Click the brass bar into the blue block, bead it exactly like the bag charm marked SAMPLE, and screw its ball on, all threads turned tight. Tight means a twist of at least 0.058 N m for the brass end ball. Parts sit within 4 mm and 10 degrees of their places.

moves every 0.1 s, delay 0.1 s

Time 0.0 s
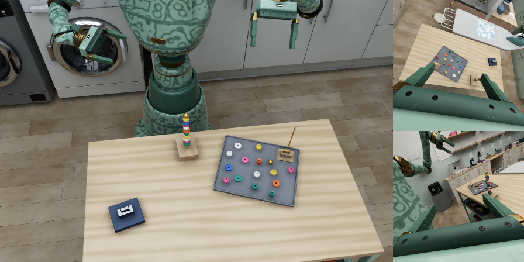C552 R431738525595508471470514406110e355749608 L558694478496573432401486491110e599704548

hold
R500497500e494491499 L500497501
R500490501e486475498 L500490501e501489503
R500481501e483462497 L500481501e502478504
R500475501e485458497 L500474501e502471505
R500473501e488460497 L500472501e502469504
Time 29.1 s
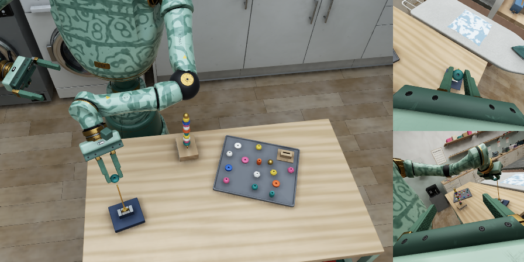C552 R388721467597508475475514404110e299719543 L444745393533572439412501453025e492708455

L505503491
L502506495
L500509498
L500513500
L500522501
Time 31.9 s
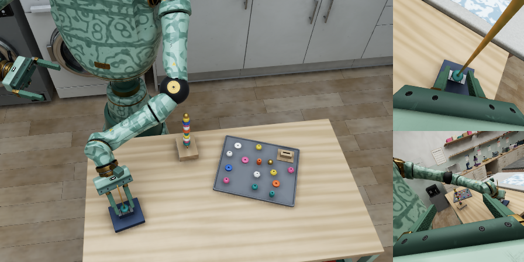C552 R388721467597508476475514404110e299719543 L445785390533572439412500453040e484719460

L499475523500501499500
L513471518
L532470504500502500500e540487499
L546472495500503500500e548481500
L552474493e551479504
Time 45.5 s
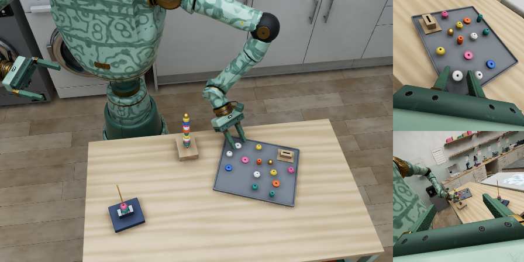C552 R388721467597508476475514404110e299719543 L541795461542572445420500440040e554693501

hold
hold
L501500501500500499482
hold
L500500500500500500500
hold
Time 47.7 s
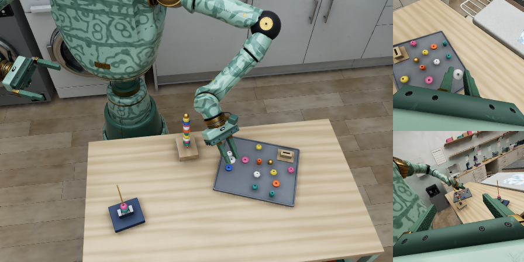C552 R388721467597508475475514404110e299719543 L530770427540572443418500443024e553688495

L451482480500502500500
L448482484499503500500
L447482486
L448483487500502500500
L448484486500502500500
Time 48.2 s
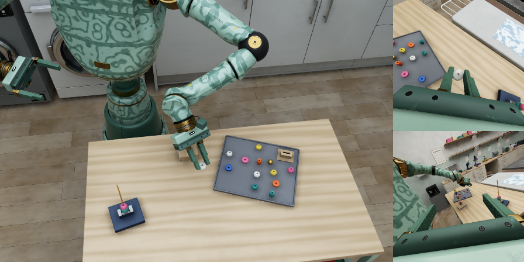C552 R388721467597508476475514404110e299719543 L504760416538572441416500446024e543697481

L447483486500502500500e465512468
L447483487500502500500
L448483487500502500500
L447483487500502500500
L447483487500503500500
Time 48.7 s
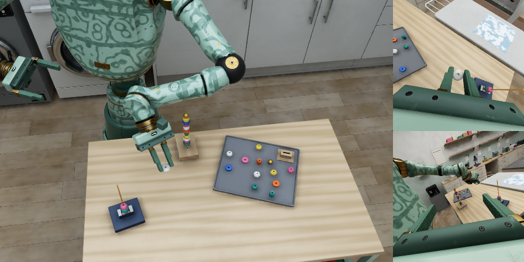C552 R388721467597508476475514404110e299719543 L476752408536572440414500448024e524704465

L448485485
L450488483500502500500
L456491482500502500500
L465494483500502501500
L477498487499502501500
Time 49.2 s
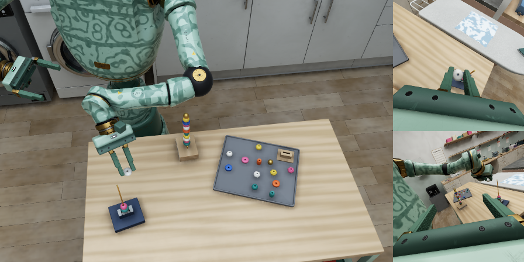C552 R388721467597508476475514404110e299719543 L450745399535572440413501451024e500705455

L486500491
L494500496
L498499499
hold
hold
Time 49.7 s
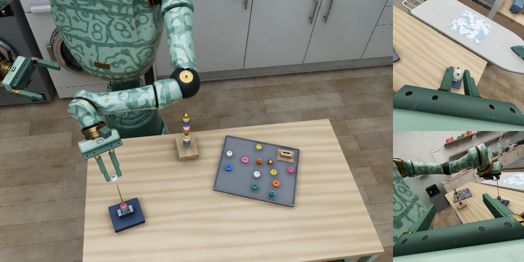C552 R388721467597508476475514404110e299719543 L442744395533571438412500453024e493704453

hold
L504501494
L506502488
L507503487
L505504490
L503506495
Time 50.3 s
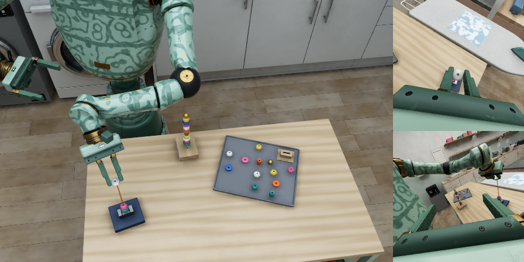C552 R388721467597508476475514404110e299719543 L444745391533571438412500453024e493704453

L501508499
L500514501
L500519499
L500525499
L500532500
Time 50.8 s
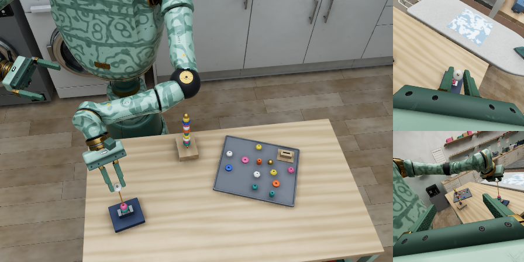C552 R388721467597508476475514404110e299719543 L445751390533571438412500453024e493706453

L500537500
L500539499
L500537499
L500534500500500501500
L500527500
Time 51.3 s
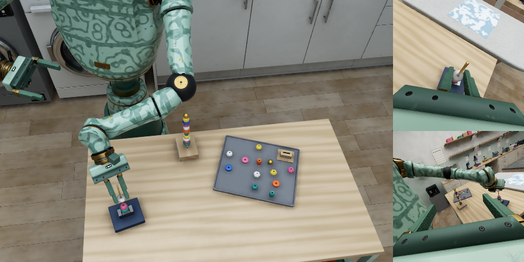C552 R388721467597508476475514404110e299719543 L445770390533571438412501453024e489712456

L499519501
L499509501
hold
hold
L500500500500500500516
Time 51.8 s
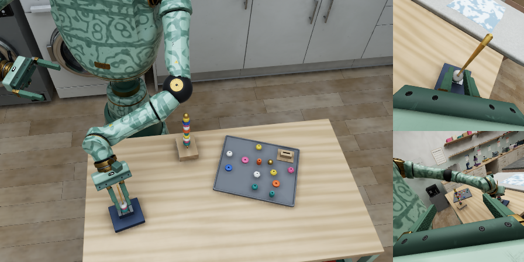C552 R388721467597508476475514404110e299719543 L445778390533572438412500453024e487715457

hold
hold
hold
L499499502e499497498
L496497509
L493495517
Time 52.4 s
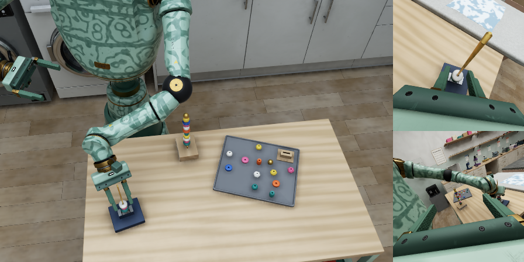C552 R388721467597508476475514404110e299719543 L445778390533572438412500453040e487715457

L502494523
L516493525500501500500
L535493517500502499500
L549494508500502499500
L556495503500502500500
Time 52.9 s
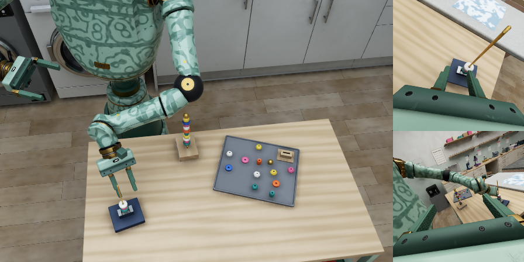C552 R388721467597508476475514404110e299719543 L450775400531572438411500455040e498716459

L557495502500502500500
L557495503500503500500
L556495504500503500500e546478518
L557496504499502499500
L556497505499502499497
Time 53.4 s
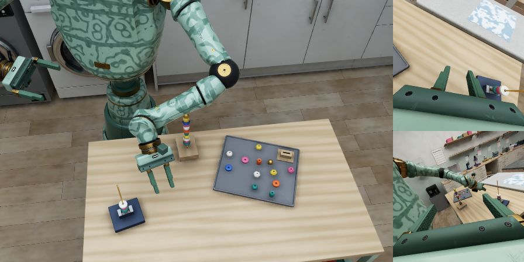C552 R388721467597508476475514404110e299719543 L480773402528572436409500459040e525707468

L556500508500503500500
L556501510500503500500
L554503513500502500500
L554505514499502500500
L553508516499503500500
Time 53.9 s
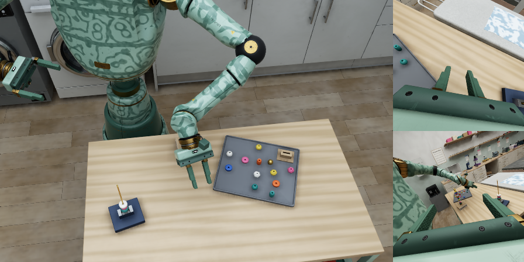C552 R388721467597508476475514404110e299719543 L509773407526571435407500464037e543697482

L553510518
L552511520500502500500
L551512521499503500497
L550513522499503500500
L549513522
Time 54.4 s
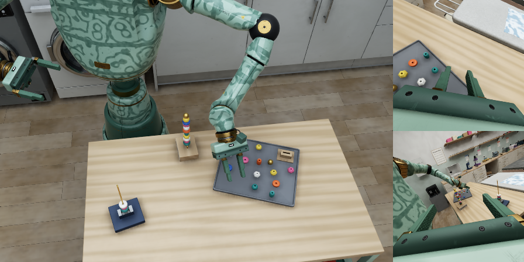C552 R388721467597508476475514404110e299719543 L537778417522571433405500468034e553688496

L549513522500502500500
L548513521499503499500
L542512518499503499500
L535509515
L525506511500501500500
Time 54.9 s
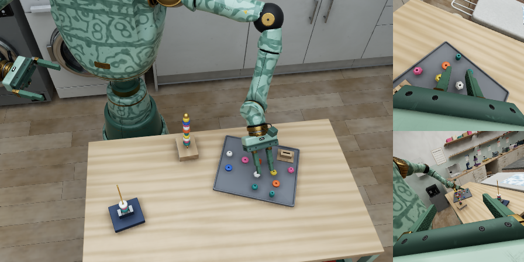C552 R388721467597508476475514404110e299719543 L562786428519570432404500473034e556684502

L515504508
L507502504
hold
hold
hold
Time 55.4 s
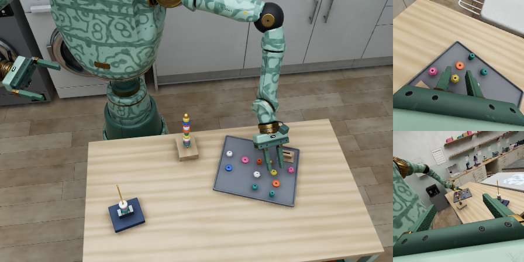C552 R388721467597508476475514404110e299719543 L569788432519571432404500474034e556684502

hold
L501506501499501500500
L501512502
L501516502
L501516502
L501513501
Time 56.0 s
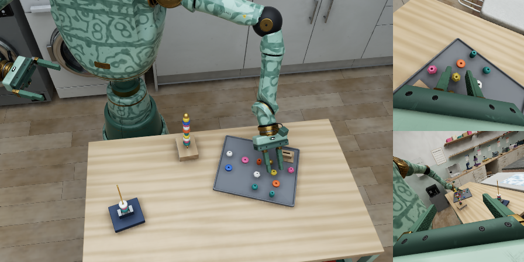C552 R388721467597508476475514404110e299719543 L570792432518570431403500475034e555688501

L500509501
L500505500
hold
hold
L500499501500500500483
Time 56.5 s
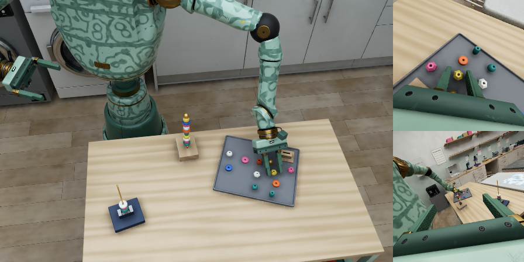C552 R388721467597508476475514404110e299719543 L570796432518570431403500474034e554692500

hold
hold
L500500500
hold
L500500500500500500495
L500499500
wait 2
L499489500
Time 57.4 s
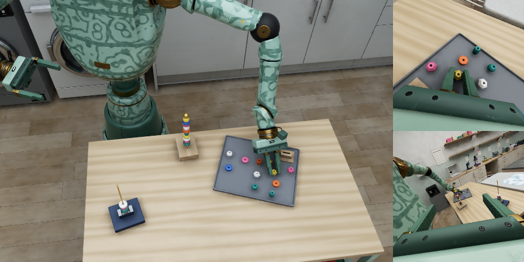C552 R388721467597508476475514404110e299719543 L570796433518570431403500474020e554692500

L497478500
L489469498
L477466494
L463471490501499500500
L453478487
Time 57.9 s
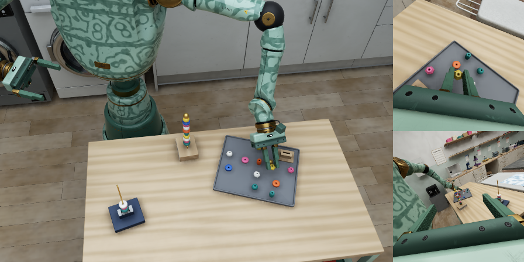C552 R388721467597508476475514404110e299719543 L565785431519570431403500474020e556682503

L448482486
L448482486501499500500
L448482486
L447482486500499501500
L448481485500499501500
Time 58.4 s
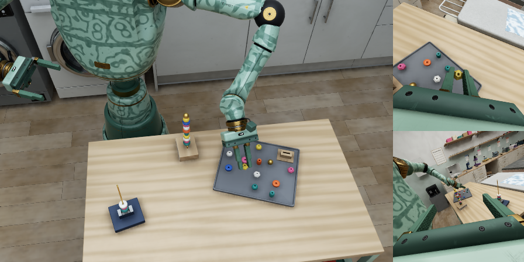C552 R388721467597508476475514404110e299719543 L539774423520570432404501472020e556682501

L448481485500499500500e490514479
L448482486500499500500e487515475
L448481485500499500500
L447482486
L448481485500499500500
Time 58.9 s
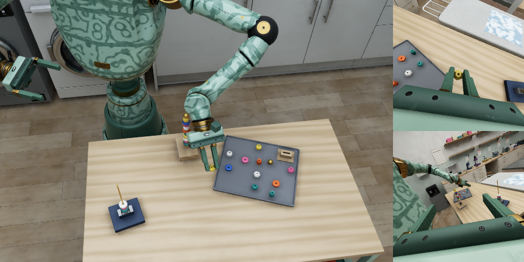C552 R388721467597508476475514404110e299719543 L511764415521570432404500470020e550690490

L447481485500498500500
L448481486
L448481486500499500500
L449481485500499500500e462510466
L448481485500499500500
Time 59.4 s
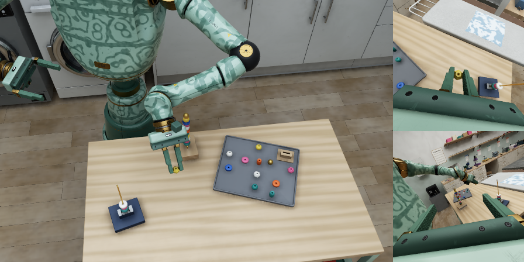C552 R388721467597508476475514404110e299719543 L484754407523570433405500468020e535699473

L447481485500499500500
L448483486500499500500
L449486487
L455490488499499500500
L462494490
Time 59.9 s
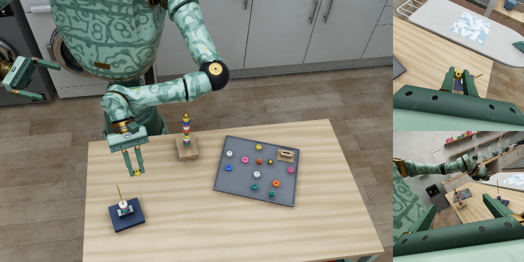C552 R388721467597508476475514404110e299719543 L456745399525570433406500466020e511703458

L472497492
L482499496500500501500
L492500499
L498499500500500500500
hold
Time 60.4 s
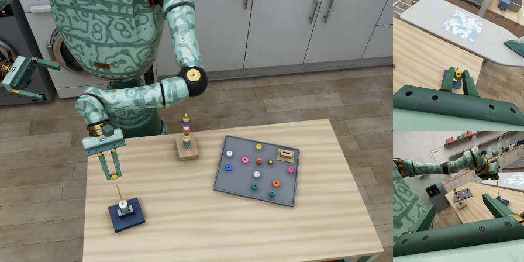C552 R388721467597508476475514404110e299719543 L443744395525570433406500465020e498704454

hold
hold
L503501494
L506502488
L507503487
L505503489
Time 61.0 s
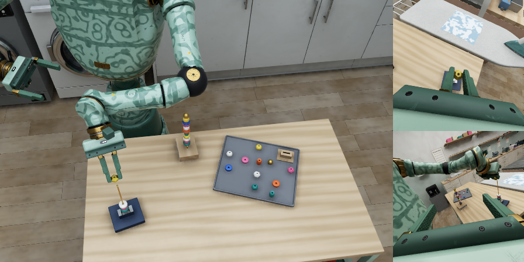C552 R388721467597508476475514404110e299719543 L444744393525570433406500465020e498703453

L503505494
L501507498
L501511500
L501517500
L500523499
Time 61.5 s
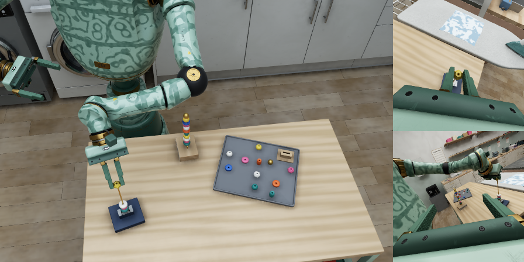C552 R388721467597508476475514404110e299719543 L445748390525570433406500465020e498704454

L500530499
L501535499
L501536500500499501500
L501536499
L501533499
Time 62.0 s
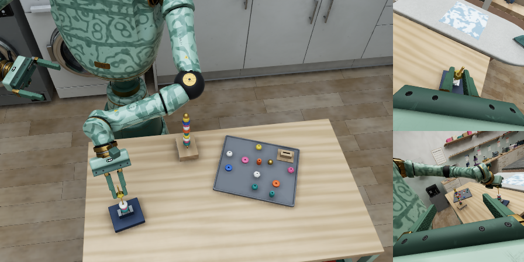C552 R388721467597508475475514404110e299719543 L445763390526570433407500464020e495710456

L501526499
L501519499e495503501
L501510499
hold
hold
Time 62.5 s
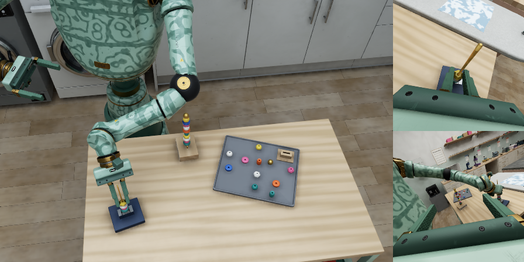C552 R388721467597508475475514404110e299719543 L445775390525570433407500464020e493713457

L501501499500500500520
hold
hold
hold
L497497506
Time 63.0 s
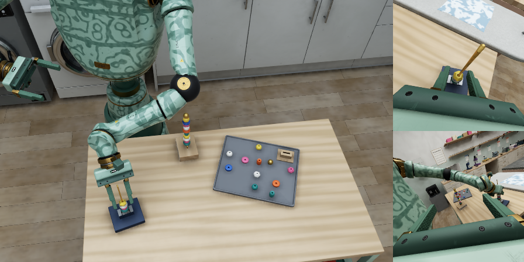C552 R388721467597508476475514404110e299719543 L445776389525570433407500464040e493713457

L494496515
L499495522
L511494526
L528495524500501499497
L545496515
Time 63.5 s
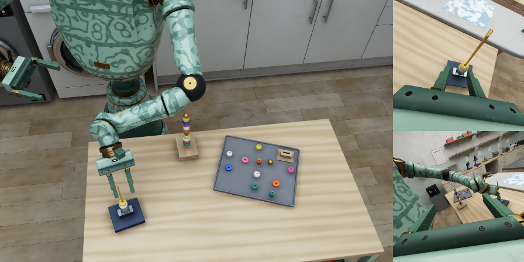C552 R388721467597508476475514404110e299719543 L447773399525570433406499465040e497715459

L555497507
L558497504499501500500
L558498504
L557499505
L557499505500500500497e540478520
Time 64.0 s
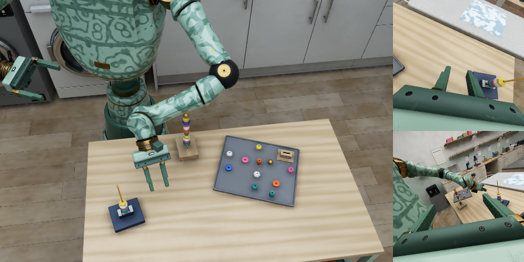C552 R388721467597508476475514404110e299719543 L476772403524569432406500467037e522709467

L558500505500501500500
L558503505
L557505505
L556506505499501500497
L556508504
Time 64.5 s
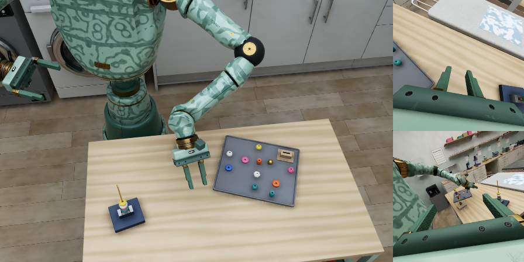C552 R388721467597508476475514404110e299719543 L506773406523570432405500468031e541698480

L557510504
L555511504499501500500
L555513505499501499497
L555514505
L555514505499500500500
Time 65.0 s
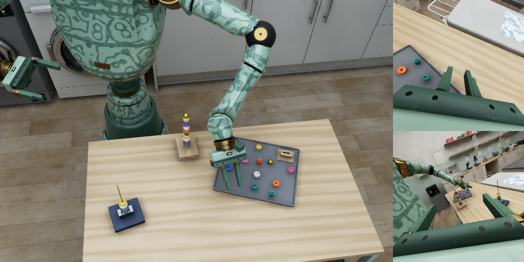C552 R388721467597508476475514404110e299719543 L535780408522569431405500470028e550692490

L554514505499501500500
L550513504
L543511504
L533509503499500500497
L523506502499500500497
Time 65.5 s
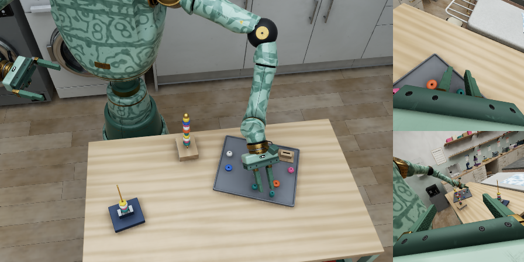C552 R388721467597508476475514404110e299719543 L561787411521569430404500471027e551692494

L513503501
hold
hold
hold
hold
hold
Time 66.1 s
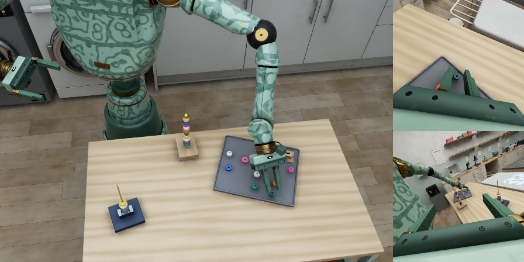C552 R388721467597508476475514404110e299719543 L566788411521568430404500471025e551694494

L500509499
L500517499
L500519499
L500514500
L500508501
